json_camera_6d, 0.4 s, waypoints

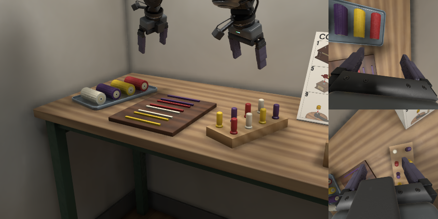R 261 -157 1104, 27 73 63, 56 41 -72, 94. L -46 -251 1392, -6 72 69, 76 -42 50, 94. Base. Camera 459, -3 -94 -35
{"right": {"position": [0.261, -0.157, 1.104], "rotation": [0.782, -0.545, 0.303, 0.563, 0.408, -0.718], "gripper": 0.094}, "left": {"position": [-0.046, -0.251, 1.392], "rotation": [-0.650, -0.552, 0.522, 0.758, -0.419, 0.500], "gripper": 0.094}, "base": [0.000, 0.000, 0.000]}

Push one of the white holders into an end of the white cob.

{"right": {"position": [0.279, -0.120, 1.112], "rotation": [0.681, -0.612, 0.402, 0.678, 0.318, -0.663], "gripper": 0.050}, "left": {"position": [-0.083, -0.229, 1.387], "rotation": [-0.650, -0.552, 0.522, 0.758, -0.419, 0.500], "gripper": 0.056}, "base": [0.000, 0.000, -0.001]}
